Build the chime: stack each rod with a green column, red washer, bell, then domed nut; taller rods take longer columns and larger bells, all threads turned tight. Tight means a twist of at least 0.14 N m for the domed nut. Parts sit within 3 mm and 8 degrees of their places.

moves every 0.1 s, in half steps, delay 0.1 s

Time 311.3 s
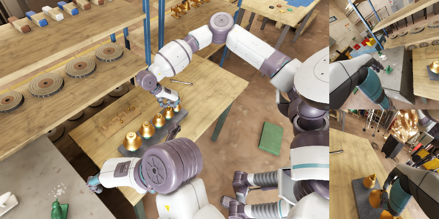C551 R513719433501600499600499497000t523543633i528570636m509555579e573627482 L477642297500600500599500490119t521514652i530370654m506370654e541646202

R500502500500534500500
R500502500500526502500
R500502500500510502500
hold
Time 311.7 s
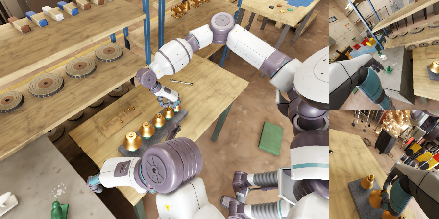C551 R513719433500600499598500482000t522543633i528570636m509555579e575628484 L478642297500600500599500490119t521514652i530370654m506370654e541646202

R500502500500502500500
hold
hold
R500502498500518500500
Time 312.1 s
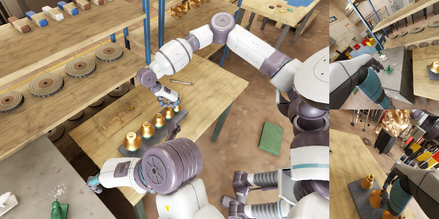C551 R513719433500600499598500481000t522543633i528571636m509555579e575628484 L477642297500600500599500490119t521514652i530370654m506370654e541646202

R500502498500532500500
R500502498500526500500t506521489m500501500
hold
hold
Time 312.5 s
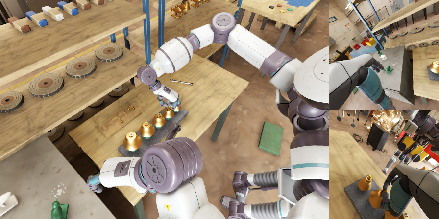C551 R513719434501600500594499466000t521543633i528570636m509556579e577629486 L478642297500600500599500490119t521514652i530370654m506370654e541646202

hold
hold
Rt508521489
R500502498
hold
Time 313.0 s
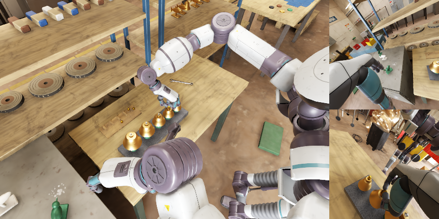C551 R513719434500600500594499466000t521543633i528570636m509556579e577629486 L477642297500600500599500490119t521514652i530370654m506370654e541646202

R500502498500504500500
R500502498500516500500
R500502498500528502500
R500500498500522502500
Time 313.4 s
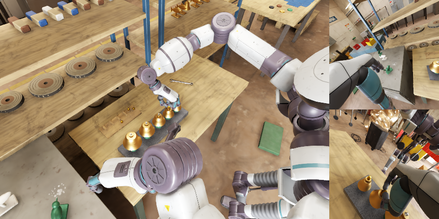C551 R513719433501600500592499462000t522543633i528570636m509556579e578629486 L477642297500600500599500490119t521514652i530370654m506370654e541646202

R500500498498510500500
hold
Rt509521488
hold
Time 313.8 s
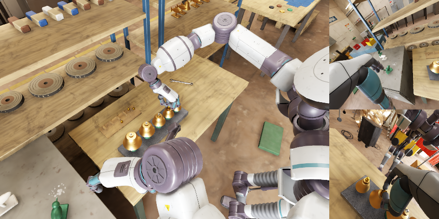C551 R513719434500600499588499453000t521543633i528570636m509556579e579630488 L477642297500600500599500490119t521514652i530370654m506370654e541646202

hold
R500502498500512500500
R500502498500522500500e512496509
R500500498500520500500
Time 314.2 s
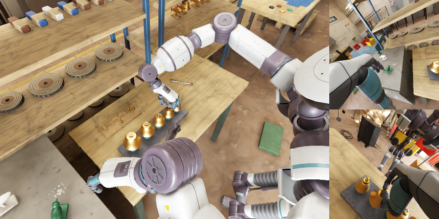C551 R513719433500600499587499451000t522543633i528570636m509556579e580630488 L477642297500600500599500490119t521514652i530370654m506370654e541646202

hold
hold
hold
hold
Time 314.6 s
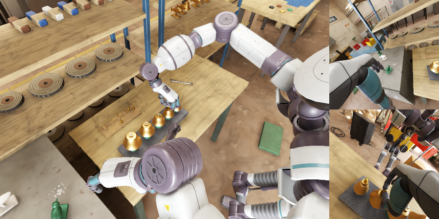C551 R513719434501600499583499444000t522543633i528570636m509556579e581629489 L477642297500600500599500490119t521514652i530370654m506370654e541646202

R500502498500500502500t505511495i501489494
Rt500501500i500499500
Rt500499500i500501500
R498500498t500499500
R498490500t500498500i500502500
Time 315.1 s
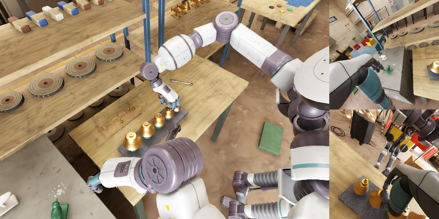C551 R513719433500600499583500444001t522542633i528571636m509556579e581629489 L478642297500600500599500490119t521514652i530370654m506370654e541646202

R498478502500498500500i500502500
R493462505500488500500t501495500i499507500m500499503
R484456509500476498500t502493500i498509499m500500507
R469468511500460498500m500500507
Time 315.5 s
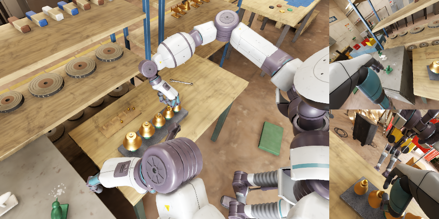C551 R512713434500600499586500449007t522538633i528576636m509555580e581627489 L478642297500600500599500490119t521514652i530370654m506370654e541646202

R453490516502446500500t502498500m500500507
R447514519502436500500m500499506e440498446
R444528520502432500500m500499506
R444534520502430500500
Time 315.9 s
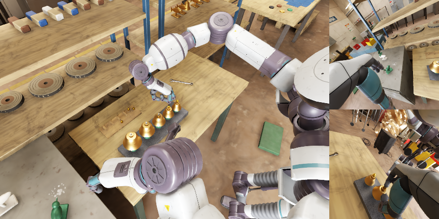C551 R503712438500600499599499486013t524535633i526581635m509555589e572626481 L477642297500600500599500490119t521514652i530370654m506370654e541646202

R444538522502430500500
R444538522504430501500m500500501
R444542522504430501500
R444540522503428503500e473502467
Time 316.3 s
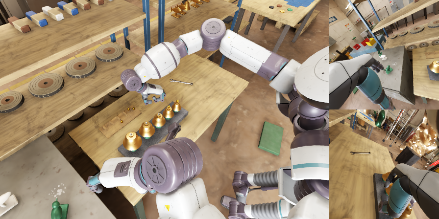C551 R491720443501600499593499536013t524535633i526581635m509555592e562630471 L477642297500600500599500490119t521514652i530370654m506370654e541645202

R444540520502428502500e479498473
R444538520502430502500e486500480
R442538522501430504500e492498488
R444540522501428504500e495502495
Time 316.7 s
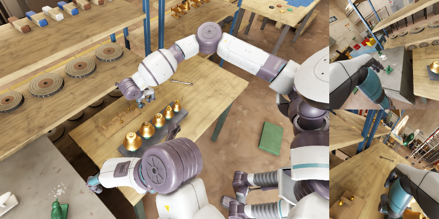C551 R480728447502600499564499577013t524535633i526581635m509554593e557631465 L477642297500600500599500490119t521514652i530370654m506370654e541646202

R444540520502428502500
R446538521502430502500
R448538521499434504500
R455534519499442504500
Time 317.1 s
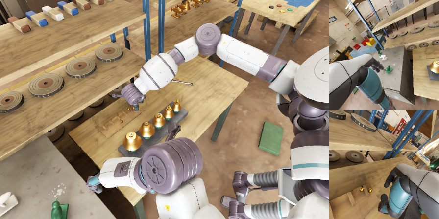C551 R468736452502600500518499598013t524535633i526581635m509555593e556632464 L477642297500600500599500490119t521514652i530370654m506370654e542645202

R464528516499452504500
R475518511501466504500
R486510507501480504500
R493504503
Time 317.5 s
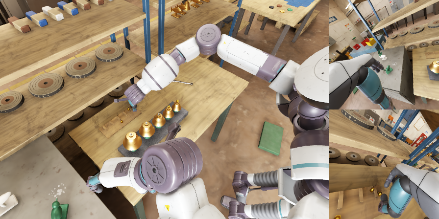C551 R461741455501600501488500599013t524535633i526581635m509555593e558633467 L477642297500600500599500490119t521514652i530370654m506370654e541645202

R498502502500496502500
hold
hold
hold
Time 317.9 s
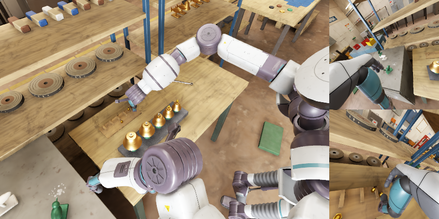C551 R461741455500600501485499599013t524535633i526581635m509555593e559634467 L477642297500600500599500490119t521514652i530370654m506370654e542645202

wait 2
R500506500
R502512500498500500500
R502522500
R502526502
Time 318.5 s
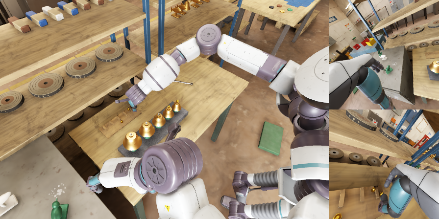C551 R461742455500600500485500599013t524535633i526581635m509555593e559634467 L477642297500600500599500490119t521514652i530370654m506370654e542645202

R500524500
R500516500
hold
hold
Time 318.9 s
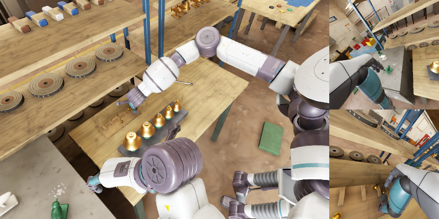C551 R461747456500600500485500599012t524535633i526581635m509555593e558637467 L477642297500600500599500490119t521514652i530370654m506370654e541645202

hold
hold
Rt500503500i500496500
Rt500504500i500495500
Ri500495500
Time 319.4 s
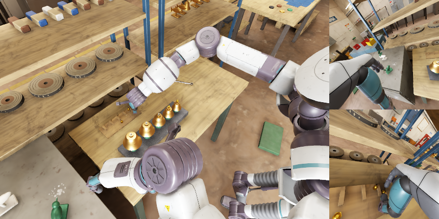C551 R461747455500600500485500599010t525536633i526579635m509555593e558637467 L478642297500600500599500490119t521514652i530370654m506370654e541645202

R500502500i501495500
Rt500502501i501495500
Ri501495500
Rt499503501i500495500
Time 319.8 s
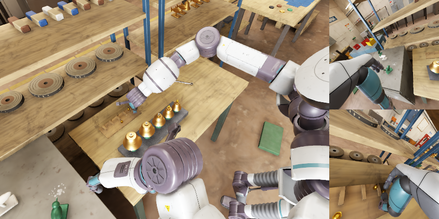C551 R461747455500600500485500599004t525540633i527573636m509555593e558637467 L478642297500600500599500490119t521514652i530370654m506370654e541645202

Rt499504500i500495500
Ri500495500
Rt500500499i500498499
Rt501503499i501497498m500500498
